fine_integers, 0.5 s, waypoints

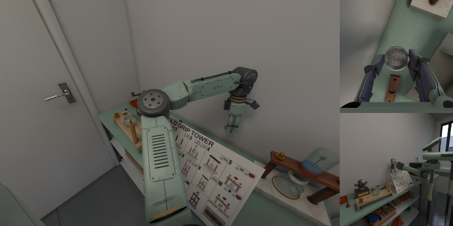R 757 -45 964, 2 -10 -99, -99 -13 0, 52. Base. Camera 235 39 1346, 73 36 -58, 44 -90 0
75744,-4509,96410,23158,-20225,1229,5223,0,0,0

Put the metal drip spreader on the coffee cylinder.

69199,-19572,106725,21779,-21475,1170,4035,0,3,0
